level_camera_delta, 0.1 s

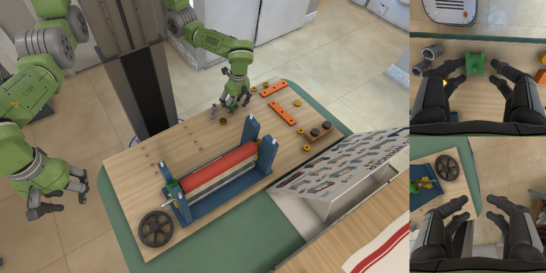R -323 537 196, 0 100 0, -94 0 -33, 33, tips 18 -25 147, 18 24 146, -18 24 147, -18 -24 146. L 102 770 660, 0 100 0, 84 0 54, 46, tips 18 31 147, 18 -31 147, -18 -31 147, -18 32 147. Base. Camera 800, -2 83 55, 100 3 0

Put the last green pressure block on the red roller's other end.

R500500500500500500499t500500500i500500500m500500500r500500500 L491499506500499500500t500500500i500499500m500500500r500500500 B500500500
